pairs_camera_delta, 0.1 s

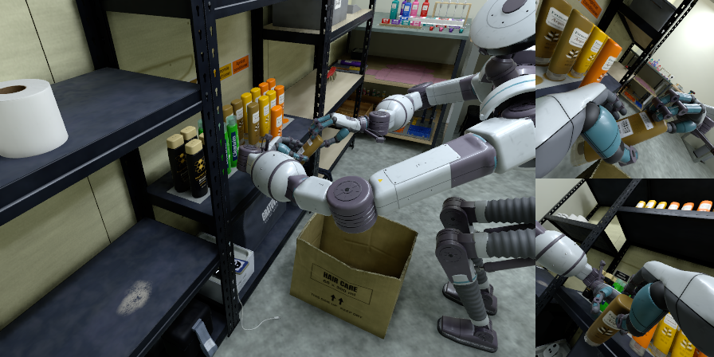R 195 -149 1338, -78 57 25, -61 -61 -50, 33, tips 21 32 152, 29 86 154, 6 85 154. L 131 -104 1357, 93 21 30, 14 55 -82, 74, tips 21 -11 153, 30 -105 155, 6 -105 155. Base. Camera 1339, 0 -83 -55

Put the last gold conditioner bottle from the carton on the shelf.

R: position x=+0 y=-1 z=+0 rotation rx=-0.1 ry=-0.2 rz=+0.2 grip=-15 thumb thumb_x=+4 thumb_y=+30 thumb_z=-10 index index_x=+0 index_y=-20 index_z=-5 middle middle_x=+0 middle_y=-8 middle_z=-3 | L: position x=-27 y=-6 z=-9 grip=-1 thumb thumb_x=+0 thumb_y=+0 thumb_z=+0 index index_x=+0 index_y=+0 index_z=+0 middle middle_x=+0 middle_y=+0 middle_z=+0 | base forward=+0 left=+0 turn_left=+0.0
